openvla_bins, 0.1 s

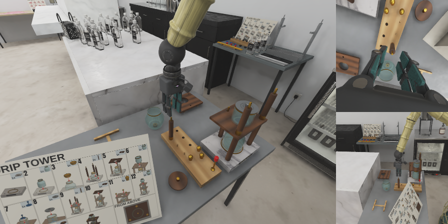R 17 -16 648, 2 77 64, -83 37 -42, 35. Camera 1382, 0 -77 -64

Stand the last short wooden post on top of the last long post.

127 130 130 128 128 128 80
